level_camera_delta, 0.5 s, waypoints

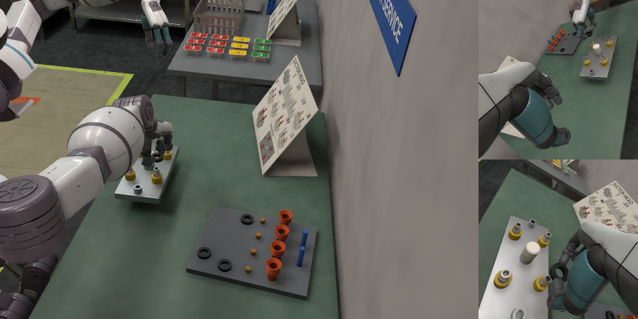R -190 825 1108, 1 100 -1, 46 0 89, 16, tips 24 32 133, 26 83 135, 8 55 80. L -256 678 1570, 0 100 0, -62 0 78, 50, tips 21 -23 153, 30 -93 155, 6 -94 154. Base. Camera 981, 4 59 81, 100 -6 0

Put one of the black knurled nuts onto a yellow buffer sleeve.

R496528503500500501485t500505499i501493498m500499500 L500500500500499500499t500500500i500499500m500500500 B500500500
